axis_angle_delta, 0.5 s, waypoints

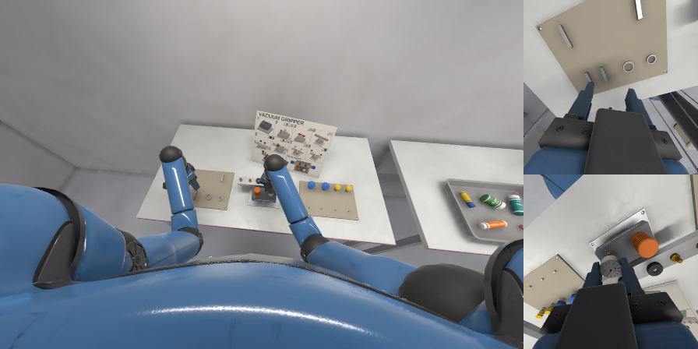R 466 -1 131, 0 0 -100, 35 94 0, 36. L 458 384 143, 0 0 -100, -50 -87 0, 59. Base. Head 6 59. Camera 98 7 894, 51 5 -86, 10 -99 0

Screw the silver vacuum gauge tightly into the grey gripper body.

right position: 0.1 -0.1 -1.2; gripper: 0.0
left position: 0.0 0.0 0.0
base: 0.0 0.0 0.0
